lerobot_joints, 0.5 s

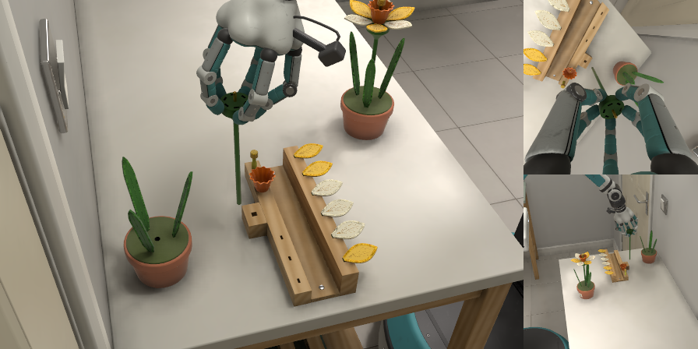R joints -3 35 103 9 23 14, 681 51 236, 34 8 -94, 90 -32 30, 34, tips 0 -25 146, 24 -8 146, 16 21 146, -14 19 146, -23 -8 146. Torso joints 807. Base. Camera 822 677 704, -20 -71 -68, -96 27 0
{"j1.pos": -3.2, "j2.pos": 34.5, "j3.pos": 102.6, "j4.pos": 8.7, "j5.pos": 23.1, "j6.pos": 13.6, "grip.pos": 21, "thumb_x.pos": 0.0, "thumb_y.pos": -24.6, "thumb_z.pos": 146.0, "index_x.pos": 24.1, "index_y.pos": -7.7, "index_z.pos": 146.1, "middle_x.pos": 15.6, "middle_y.pos": 21.2, "middle_z.pos": 145.6, "ring_x.pos": -14.3, "ring_y.pos": 19.0, "ring_z.pos": 146.4, "little_x.pos": -23.0, "little_y.pos": -7.6, "little_z.pos": 146.0, "t1.pos": 806.6, "forward.pos": 0.0, "left.pos": 0.0, "turn_left.pos": 0.0}

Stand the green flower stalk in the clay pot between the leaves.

{"j1.pos": -4.3, "j2.pos": 41.6, "j3.pos": 86.1, "j4.pos": -2.1, "j5.pos": 31.3, "j6.pos": 38.0, "grip.pos": 12, "thumb_x.pos": 0.0, "thumb_y.pos": -12.6, "thumb_z.pos": 140.0, "index_x.pos": 6.1, "index_y.pos": -2.0, "index_z.pos": 137.0, "middle_x.pos": 5.4, "middle_y.pos": 7.5, "middle_z.pos": 136.7, "ring_x.pos": -3.1, "ring_y.pos": 4.1, "ring_z.pos": 137.4, "little_x.pos": -6.0, "little_y.pos": -1.8, "little_z.pos": 136.8, "t1.pos": 806.6, "forward.pos": 0.0, "left.pos": 0.0, "turn_left.pos": 0.0}
